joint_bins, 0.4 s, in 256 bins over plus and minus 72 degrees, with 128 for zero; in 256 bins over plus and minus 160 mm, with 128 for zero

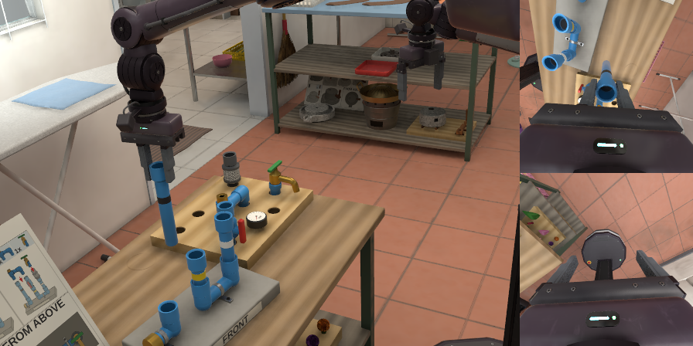R joints -5 2 -29 113 0 -108 29, 371 -57 1014, 0 0 -100, 0 -100 0, 110. L joints 77 95 -98 65 -71 10 10, 281 699 1059, 0 0 -100, 79 61 0, 34. Torso joints 932. Base. Camera -760 1041 1588, 79 -42 -45, -51 -86 -8

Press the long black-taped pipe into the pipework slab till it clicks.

128 128 128 128 128 128 128 255 131 143 129 123 121 130 103 56 128 128 128 128
